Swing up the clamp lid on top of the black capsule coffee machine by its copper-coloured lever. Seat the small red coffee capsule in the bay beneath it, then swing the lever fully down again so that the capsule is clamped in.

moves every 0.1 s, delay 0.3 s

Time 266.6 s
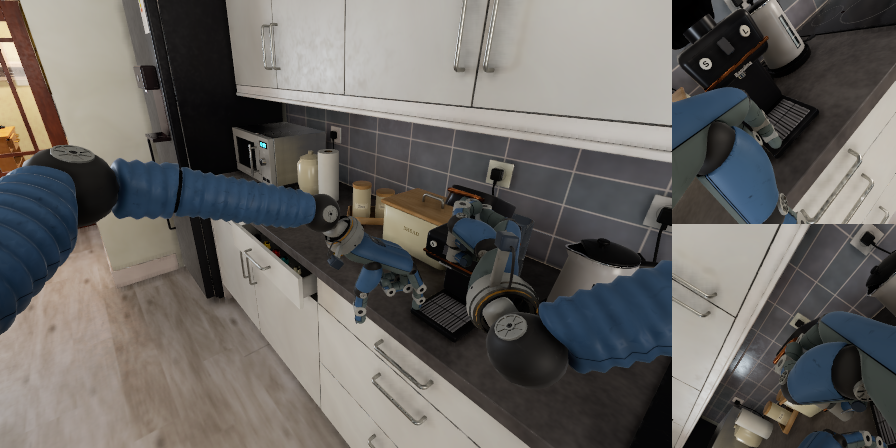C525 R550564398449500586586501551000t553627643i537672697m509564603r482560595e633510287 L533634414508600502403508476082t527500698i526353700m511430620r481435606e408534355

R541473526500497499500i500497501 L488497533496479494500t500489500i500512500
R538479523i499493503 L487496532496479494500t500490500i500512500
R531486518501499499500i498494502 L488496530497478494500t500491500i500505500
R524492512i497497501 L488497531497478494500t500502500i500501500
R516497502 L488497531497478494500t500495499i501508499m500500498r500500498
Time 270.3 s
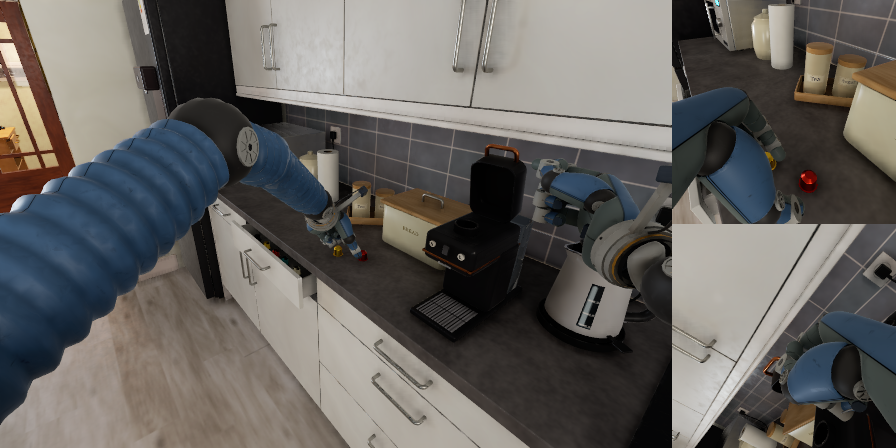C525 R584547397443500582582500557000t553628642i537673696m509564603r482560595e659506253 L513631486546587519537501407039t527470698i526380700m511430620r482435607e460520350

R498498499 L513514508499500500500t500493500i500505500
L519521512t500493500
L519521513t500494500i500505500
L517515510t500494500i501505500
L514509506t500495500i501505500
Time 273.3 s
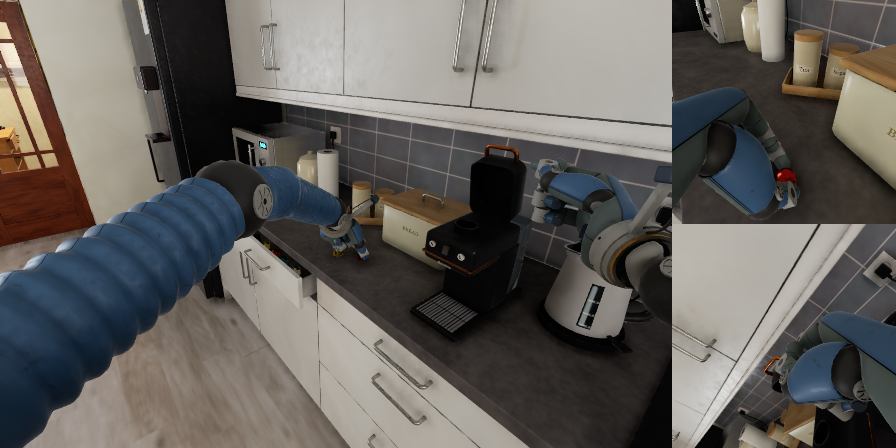C525 R583547397443500582582500557000t553628642i537673696m509564603r482560595e658506253 L521640492547587518537499407008t527450698i529401700m511430603r482433592e462539353

L502460494500501500500
L505453487500503500500
L512450478500507500500
L518450468500510500500
L523452463500512501500
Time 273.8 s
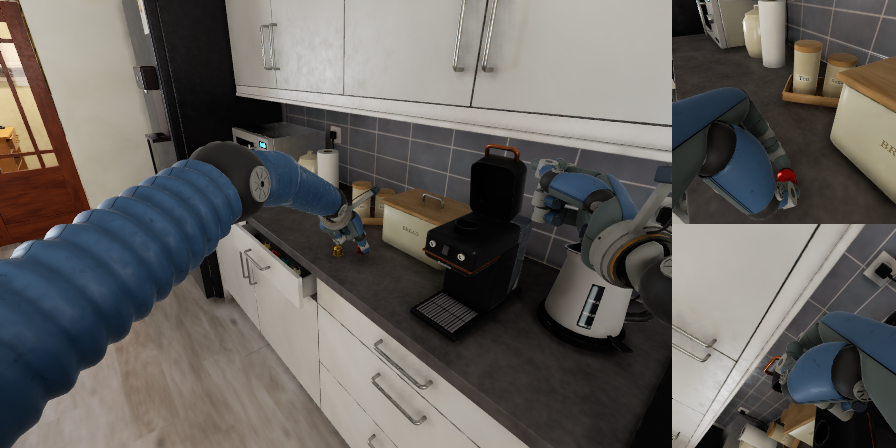C525 R583547397443499582582500557000t553628642i537673696m509564603r482560595e658506253 L522631491547586519537500407009t527450698i529401700m511428601r482432590e462533352

L525452460499513500500
L526453460499513501500
L525453460498514500500e473475496
L526453460498514500500e471479497
L525453460498514499500e469482498
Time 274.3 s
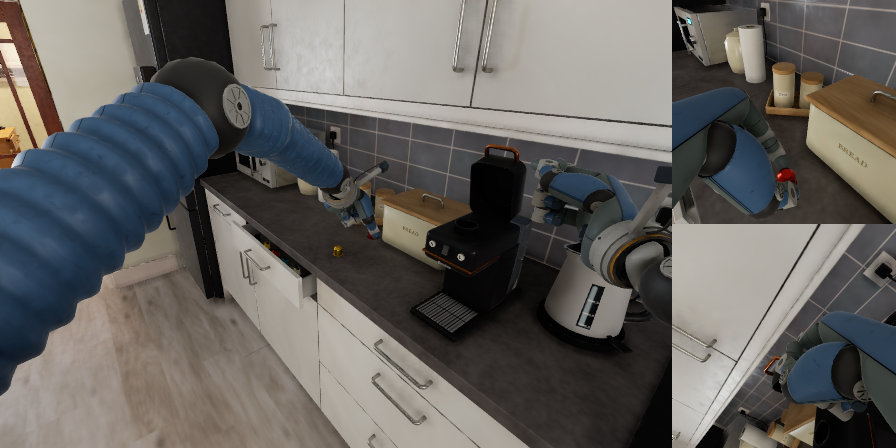C525 R583547398443499582582500557000t553628642i537673696m509564603r482560595e658506253 L529611478549586513524501403009t527450698i529401700m511428601r482432590e460510346

L525452460499514499500e471485498
L524452460499514499500
L525452460499514499500
L525452460498514499500
L526453459498513500500
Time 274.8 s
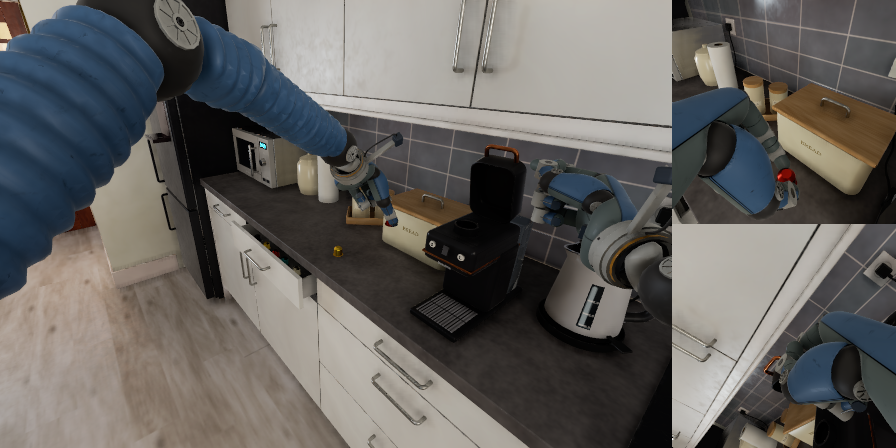C525 R583547398443499582582500557000t553628642i537673696m509564603r482560595e658506253 L540592461550587505506502400009t527450698i529401700m511428601r482432590e451493340

L529460458498511500500
L535471455499508499500
L540483453499505499500
L544492451
L542495454
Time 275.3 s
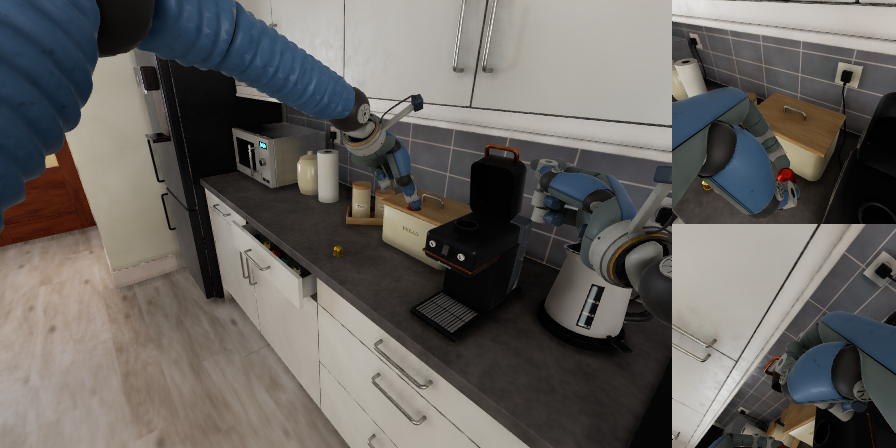C525 R583547398443499582582500557000t553628642i537673696m509564603r482560595e658506253 L551573444549587496490501401009t527450698i529401700m511428601r482432590e443482335

L538497459e531494486
L530499469
L522504482
L514507492
hold
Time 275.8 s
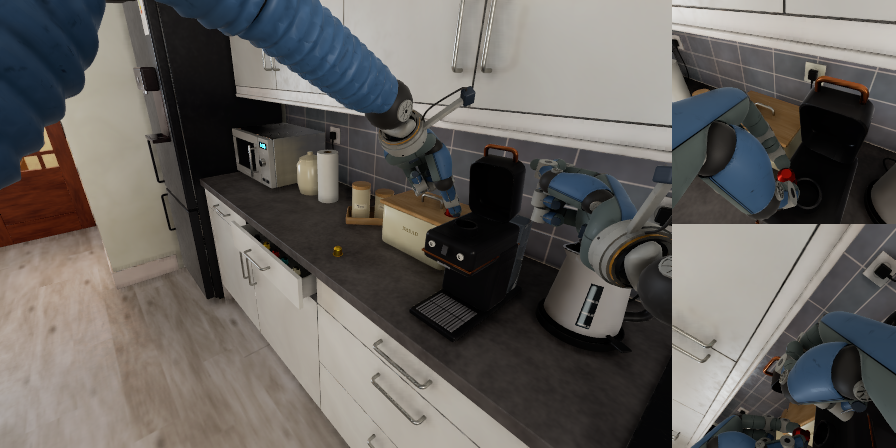C525 R583547398443499582582500557000t553628642i537673696m509564603r482560595e658506254 L568570425550587494487501401009t527450698i529401700m511428601r482432590e454473324

hold
hold
hold
hold
L500499499
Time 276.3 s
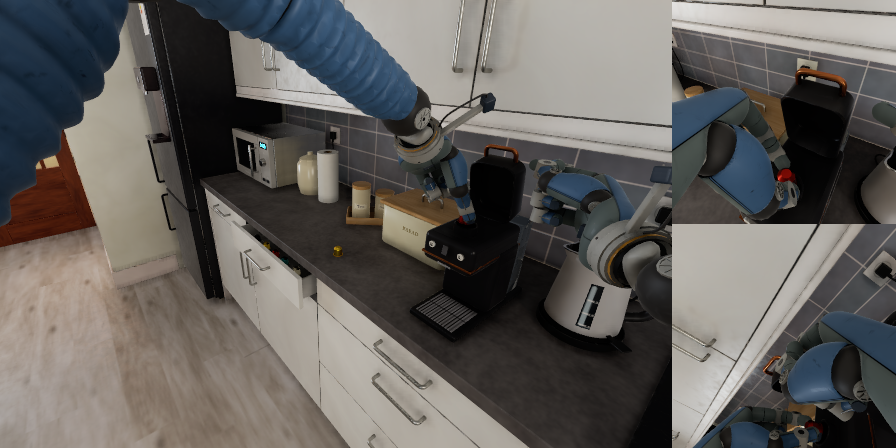C525 R583548398443500582582500557000t553628642i537673696m509564603r482560595e658506254 L573573422550587493486500401009t527450697i529401700m511428601r482432590e460474322

L501501498
L501503498
L500504498
L498505498
L498505498
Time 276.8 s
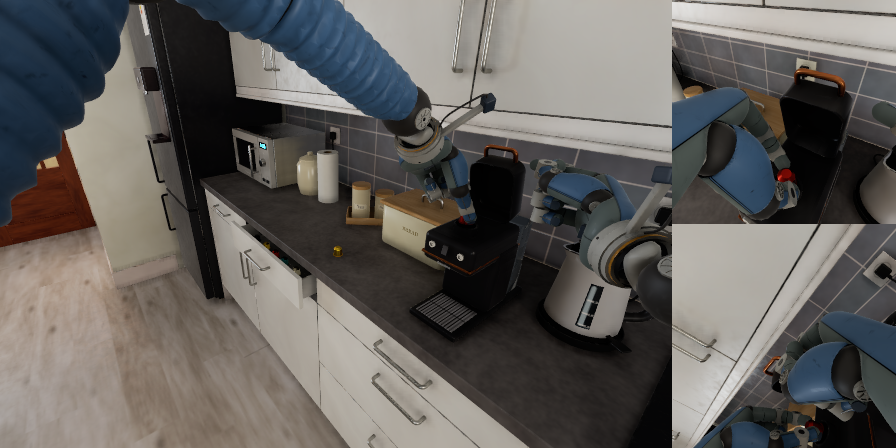C525 R583547398443500582582500557000t553628642i537673696m509564603r482560595e658506254 L574573422550587493486500401009t527450697i529401700m511428601r482432590e460474323

L498506498
L499505499
L499505499
hold
L498498498
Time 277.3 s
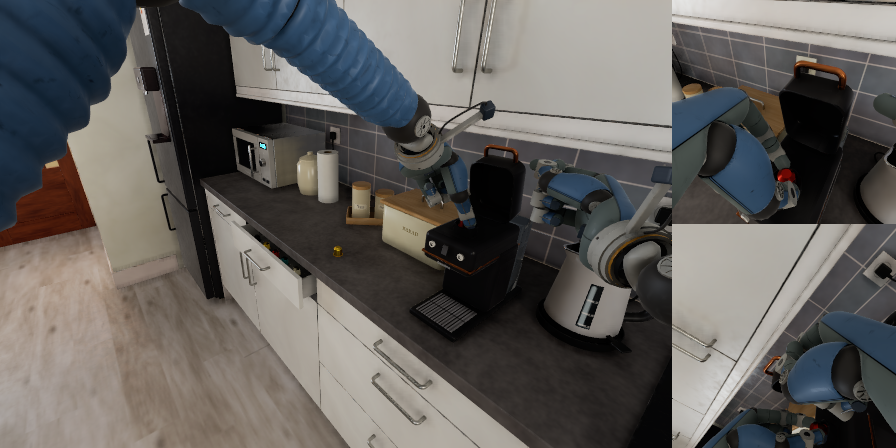C525 R583547398443500582582500557000t553628642i537673696m509564603r482560595e658506254 L574576422550586493486500401009t527450697i529401700m511428601r482432590e461474323

hold
hold
hold
hold
hold
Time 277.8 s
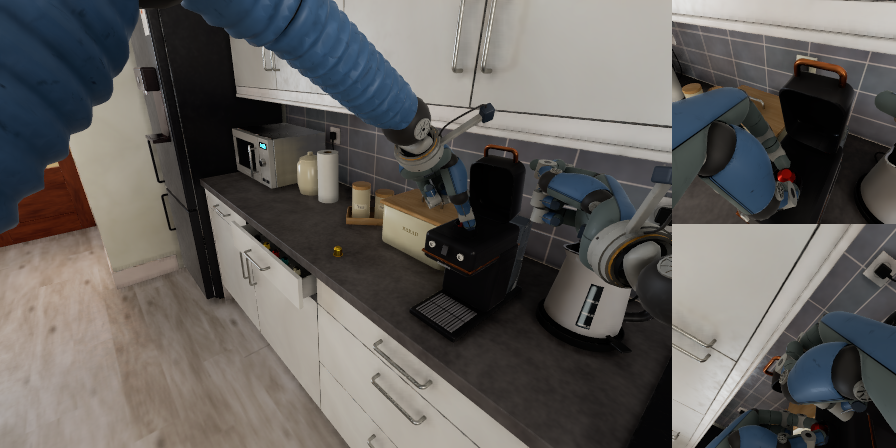C525 R583547398443500582582500557000t553628642i537673696m509564603r482560595e658506254 L574576422550586493486500401009t527450698i529401700m511428601r482432590e461475323

Lt501495499i501505499r500499500
Lt500499500i500501500r500499500
Lt500501500i500499500r500501500
L499499499t500503500i499498500r500501500
Lt500504500i499496500
Lt500504500i499496500
Lt500502500i499495500
Li500496500
Li500496500
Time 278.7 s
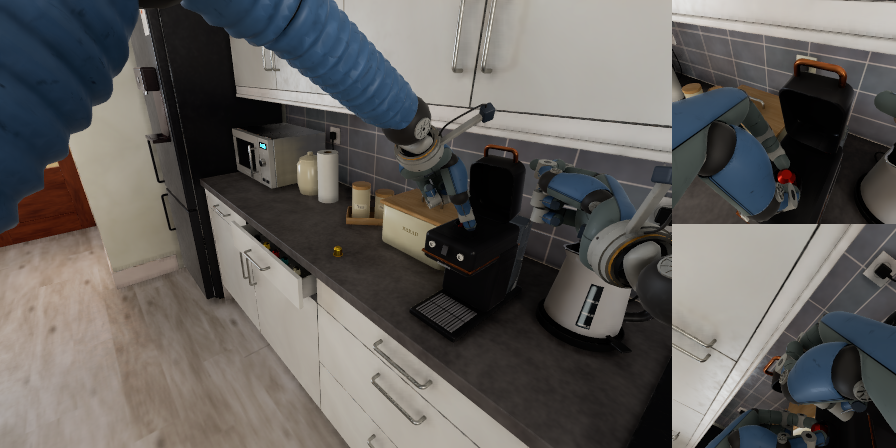C525 R583547398443500582582500557000t553628642i537673696m509564603r482560595e658506254 L574576422550586493486500401014t526454698i529400700m511428601r482432590e461475323

Lm500501507r500502506
L498493499m500501509r500503510
L498484499m500501507r500502512
L492476500t500501500m500503507r500501509
L477473502m500502507r500500506
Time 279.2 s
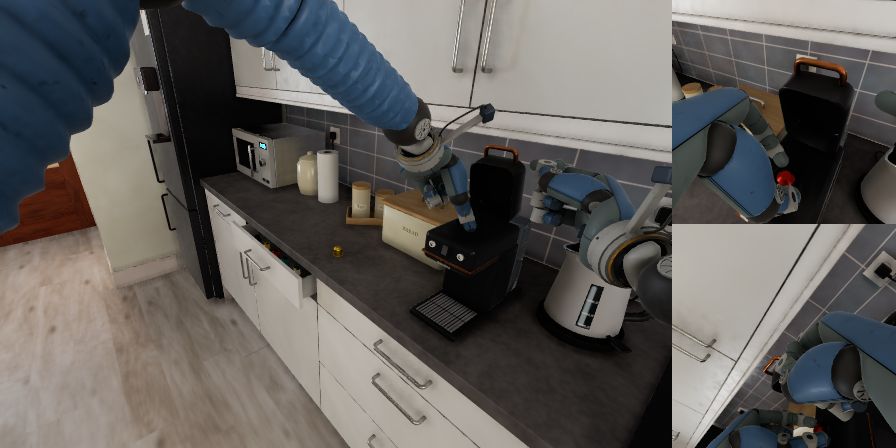C525 R583547398443500582582500557000t553628642i537673696m509564603r482560595e658506254 L574576422550587493486500401018t526456698i528394700m511429603r482433592e461475323

R500496503 L460477508
R505493514 L446484518m499500504
R509489527 L439491525m499499503r500500501
R511487537 L436497531
R508488539 L438499531m500498502e447523529
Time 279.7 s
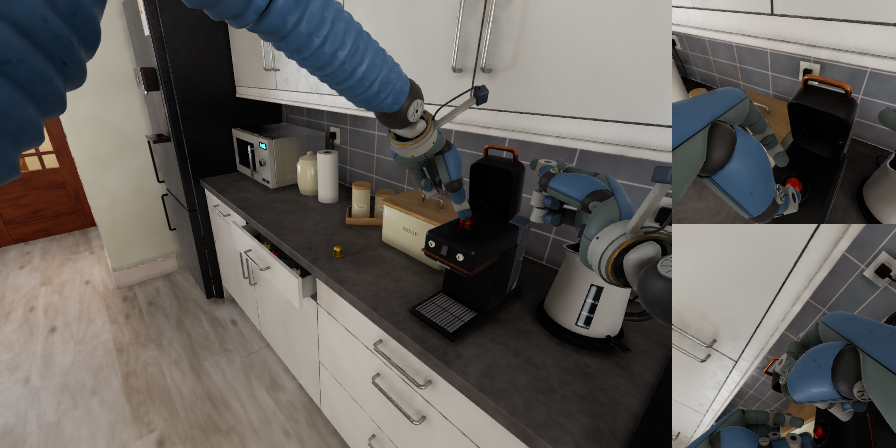C525 R583547398443499582582500557000t553628642i537673696m509564603r482560595e657506254 L568569423550587494487501401018t526457698i528393700m511432616r482435606e455471322

R499491533 L442498528
R491494526 L449496523
R485496521 L458496518
R486497517 L469498512
R491498511 L483499507
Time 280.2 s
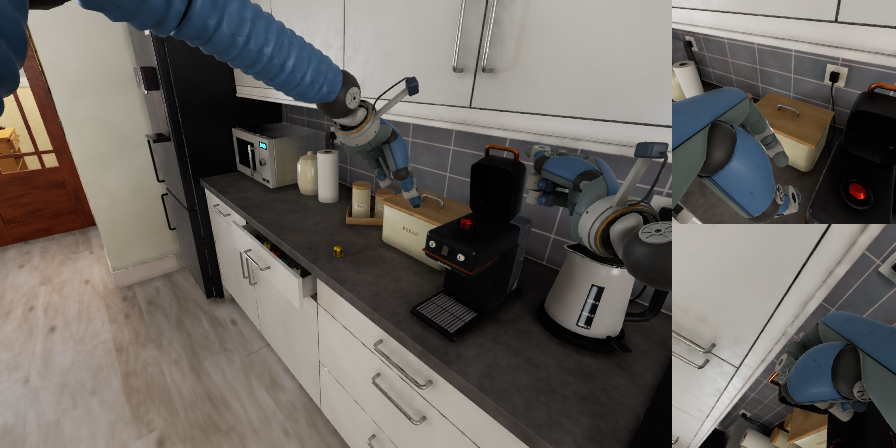C525 R587544412442499582582500558000t553628642i537673696m509564603r482560595e655505258 L544567435550586493486500401019t526457698i528393700m511431619r482435606e433474329

R496498504 L493499502
hold
hold
hold
hold
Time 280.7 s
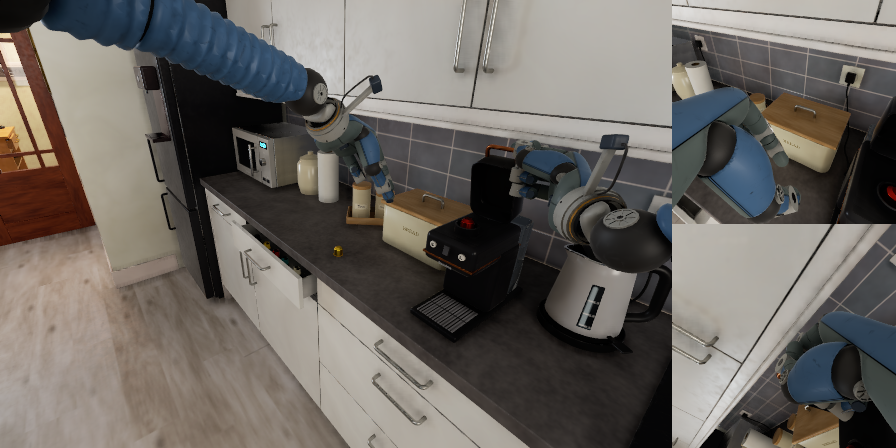C525 R583543419443500582582500557000t553628642i537673696m509564603r482560595e650504265 L532567441550586493486500401019t526457698i528393700m511430619r482435606e423478332

hold
R500498499 L500499500
hold
hold
L500498498
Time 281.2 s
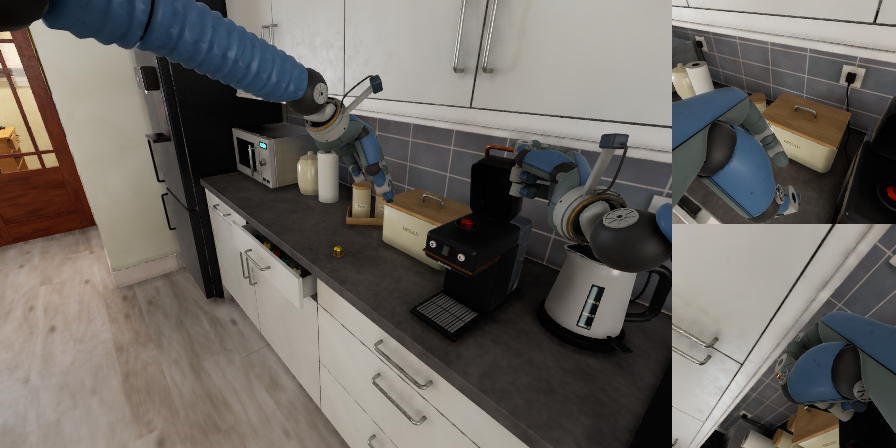C525 R583543419443500582582500557000t553628642i537673696m509564603r482560595e650504265 L532566441550586493486500401019t526457698i528393700m511430619r482435606e423478332

hold
hold
R493499494 Lt500504500i499497500
R485501489500501499500 Lt500512500i498489500
R473502482500502499500 Lt500520500i498481500
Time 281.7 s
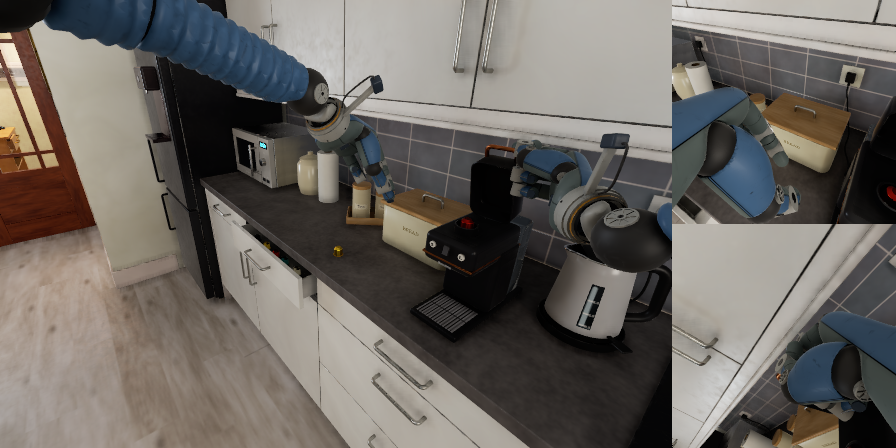C525 R583543419443500582582500557000t553628642i537673696m509564603r482560595e650504265 L532566441550586493486500401019t526457698i528393700m511430619r482435606e423478332

R464503477i500498501 Lt501524500i499476500
R456507472500502500500i500497501 Lt500526500i499475500
R453512470500503500500i500495502 Lt501524500i500475500
R452519469500503500500i501495502 Lt501521501i500475500
R453525470500502500500 Lt501520500i501480499
